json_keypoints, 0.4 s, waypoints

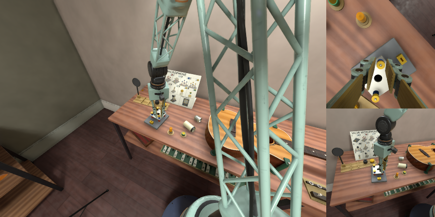R 625 188 90, 0 0 -100, -10 99 0, 27. Base. Head -5 42. Camera 63 203 653, 74 -6 -67, -8 -100 0
{"arm": {"points": [624.9, 188.2, 210.3, 626.9, 164.9, 90.2, 622.2, 211.7, 90.3]}, "base": [0.0, 0.0, 0.000], "head": [-0.080, 0.733]}

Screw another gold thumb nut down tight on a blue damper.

{"arm": {"points": [624.6, 188.5, 210.2, 625.5, 178.6, 90.2, 623.1, 198.6, 90.2]}, "base": [-0.4, 0.4, 0.000]}
